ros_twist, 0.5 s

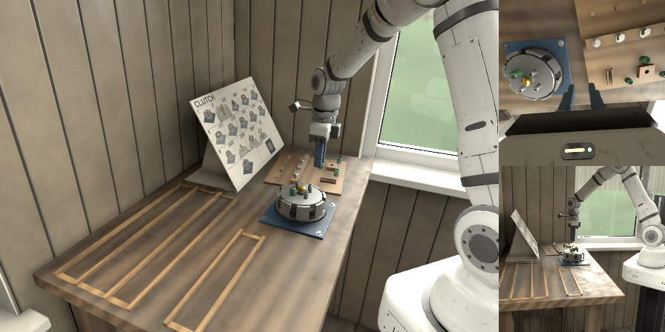R 59 -507 114, 0 0 -100, -70 -71 0, 26. Base. Camera 540 220 507, -31 -84 -44, -94 34 1

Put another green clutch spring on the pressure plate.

twist: {linear: {x: -0.151, y: -0.095, z: -0.022}, angular: {x: -0.01, y: -0.02, z: -0.65}}
gripper: {position: 0.026}
cmd_vel: {linear: {x: 0.000, y: 0.000}, angular: {z: 0.000}}
